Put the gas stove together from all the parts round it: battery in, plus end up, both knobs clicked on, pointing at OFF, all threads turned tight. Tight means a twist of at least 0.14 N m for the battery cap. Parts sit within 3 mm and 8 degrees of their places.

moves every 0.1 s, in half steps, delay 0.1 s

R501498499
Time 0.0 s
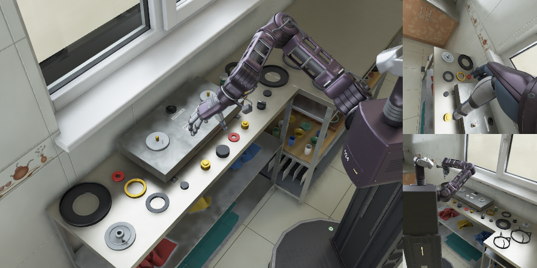C547 R508733467500600500402500481080t513490603i518589604m503590605r489590602l476588586e564690532

R502500496
R505502488494500497500
R511508474485500492500
R518512457471502486500
R524514440460504480500
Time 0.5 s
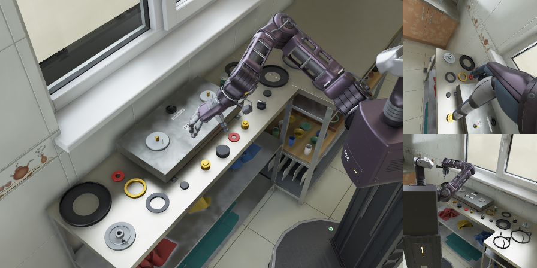C547 R509734464504600493402502481080t513490603i518589604m503590605r489590602l476588586e563691532

R529512425449506473500
R537506413438508464500e479548503
R544494406427512452500e477558505
R546476405418516442500e478566506
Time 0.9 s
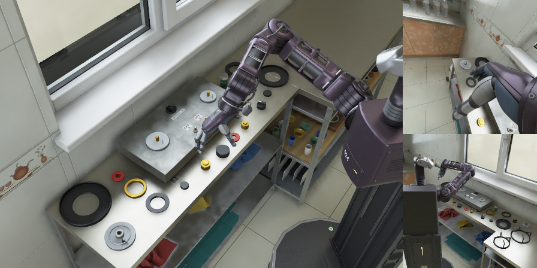C547 R516736447522588457403516482080t513490603i518589604m503590605r489590602l476588586e559700532

R544454409409522432500e481570506
R535430422403526420500e487576512
R521406443397530407500e491584514
R498390474393530394500e496586514
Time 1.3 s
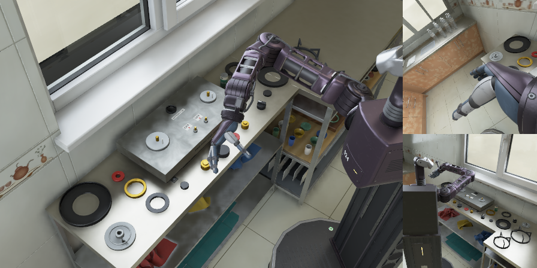C547 R524726431540539417413544478080t513490603i518589604m503590605r489590602l476588586e556710533

R471384510390532384500e503590519
R441390551387530375500e512590519
R416408589385528367500e521596524
R395440625384526365500
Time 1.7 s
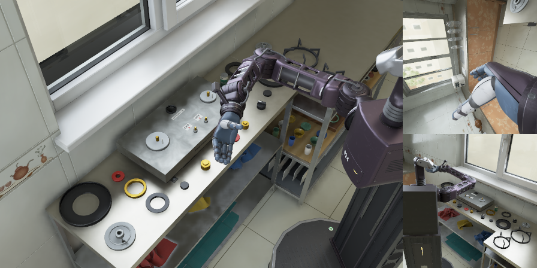C547 R515699434506438422460570441080t513490603i518589604m503590605r489590602l476588586e557731537

R385478653382524367500
R384518675380524371500
R394556687379522378500
R414590691377524385500
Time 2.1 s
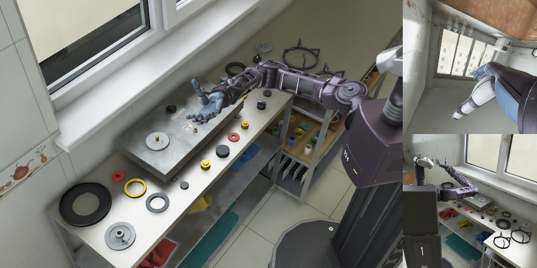C547 R490696467430430488494523403080t513490603i518589604m503590605r489590602l476588586e565746542

R438616685378526392500
R464634675383530401500
R492638655388532412500
R514636638396536421500
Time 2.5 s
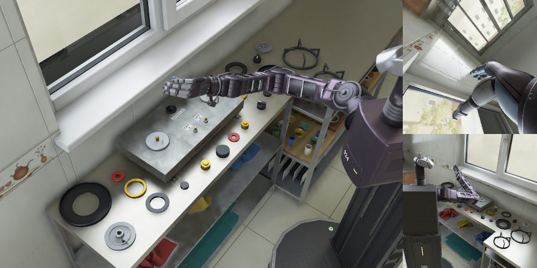C547 R478722505406504533468456416080t513490603i518589604m503590605r489590602l476588586e577756548

R532630619403538429500
R545618600413540436500
R554604581422538444500
R558584564434536451500
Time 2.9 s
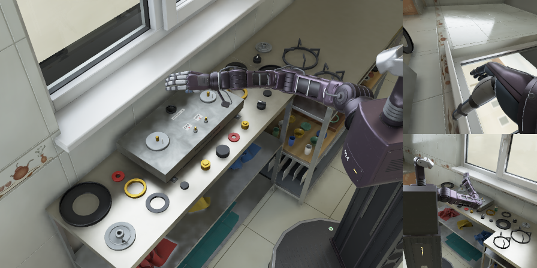C547 R486749528432566530427440466080t513490603i518589604m503590605r489590602l476588586e588759553

R558570552444534459500
R552554539455530465500
R542542529463524471500
R533528519474518477500e518498508
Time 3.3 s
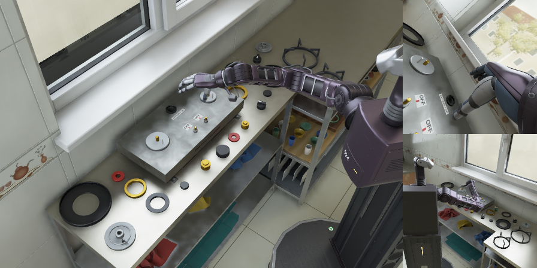C547 R497763537457590512410457503080t513490603i518589604m503590605r489590602l476588586e595760555

R524518511484514485500e512494508
R514508506493508493500
R506502500
R501500499500500500500
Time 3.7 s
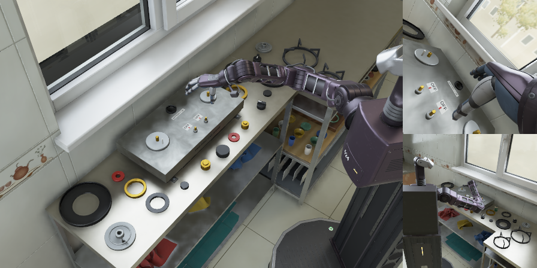C547 R502767539466594506407466515080t513490603i518589604m503590605r489590602l476588586e596759556

hold
hold
R500498497
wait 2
Ri501500500r500487501l500496502
Ri502500500m501500500r500463494l502476506
Rm502500500r502447471l505451493
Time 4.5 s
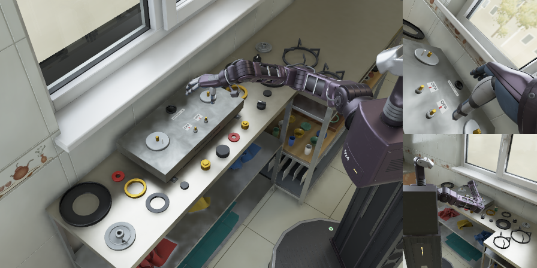C547 R502767539466594505407466515080t513490603i518589604m503590605r489583603l476585587e596759556

Rr502458456l506449470
Rr502481462l504469460
Rr501496482l502492472
Rl499502489
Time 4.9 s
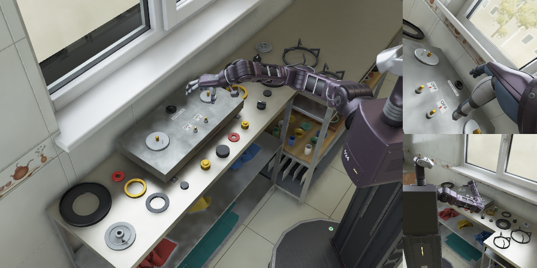C547 R502767539466594505407466515080t513490603i520589604m505590605r491534563l482531563e596759556

Rr500500498l501500498
Rr500500496l500500497 B501501496
B504502487
Rr500500498 B507505475
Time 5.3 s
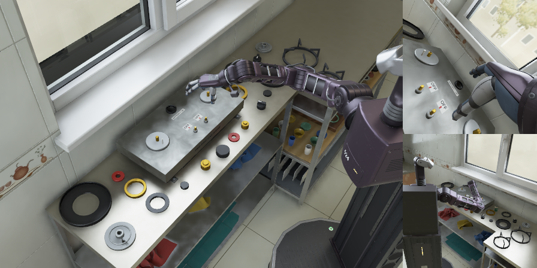C547 R502767540466594506407466515080t513489603i520589604m505590605r492534557l482532551e597759557

B510507464
B513509454
B516510445
B519511436
